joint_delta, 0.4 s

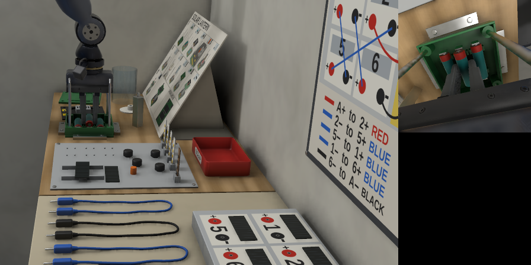R joints -4 44 105 0 31 93, 440 24 831, 0 0 -100, -100 -1 0, 17. Torso joints 520. Base. Camera 425 -1413 1283, 19 93 -31, 98 -18 7

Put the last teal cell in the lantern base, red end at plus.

R501503500499498500510 B500500500
